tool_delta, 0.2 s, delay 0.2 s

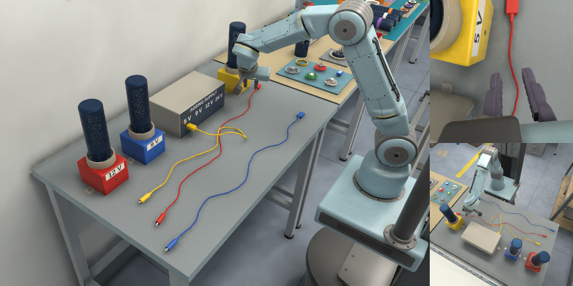R 137 701 1221, 9 91 41, 98 -1 -20, 26. Camera 773, 2 63 78, 100 -3 0

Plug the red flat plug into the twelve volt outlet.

R496501538500501500500
